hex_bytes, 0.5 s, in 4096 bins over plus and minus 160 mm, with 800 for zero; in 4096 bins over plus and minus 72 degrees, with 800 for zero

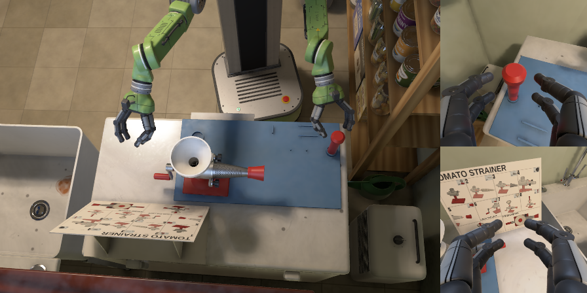R -383 1156 453, -28 58 -77, -94 0 34, 34, tips 19 -25 146, 18 25 147, -18 25 146, -18 -25 147. L 239 1278 509, 20 57 -79, -97 0 -25, 64, tips 19 40 147, 18 -40 147, -18 -40 146, -18 40 147. Base. Camera 1424, -9 94 34, 99 10 0

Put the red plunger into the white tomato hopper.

8027FC802800800800BC08008008008008008008008008008008008007FC8058E68008008007E2800800800800800800800800800800800800800800800
